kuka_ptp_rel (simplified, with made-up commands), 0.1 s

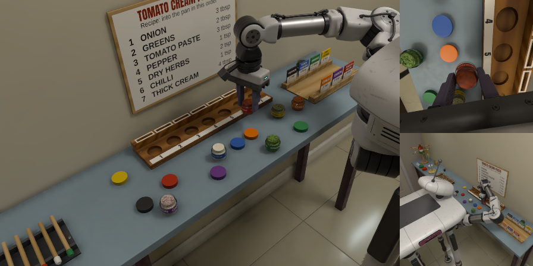R joints 60 111 -72 121 118 -94 145, 614 40 801, -1 0 -100, 99 17 -1, 40. Torso joints 364. Base. Camera 16 618 1379, 65 -43 -63, -61 -79 -8

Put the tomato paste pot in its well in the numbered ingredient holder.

PTP_REL {A1 -3.73, A2 0.55, A3 -1.64, A4 -2.40, A5 -0.54, A6 0.85, A7 2.59}
GRIP(30.0)
